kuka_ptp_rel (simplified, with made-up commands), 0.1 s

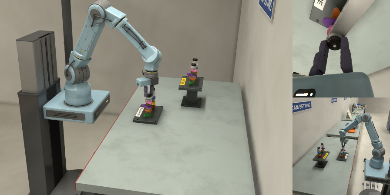R joints 33 25 23 111 -28 55 27, 498 -127 140, 0 0 -100, 71 71 0, 24. Torso joints 511. Base. Camera 790 -1773 783, -17 91 -37, 98 20 2

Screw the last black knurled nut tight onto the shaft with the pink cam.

PTP_REL {A1 -2.46, A2 -0.11, A3 -3.39, A4 -0.37, A5 1.59, A6 -0.07, A7 10.47}
GRIP(14.6)
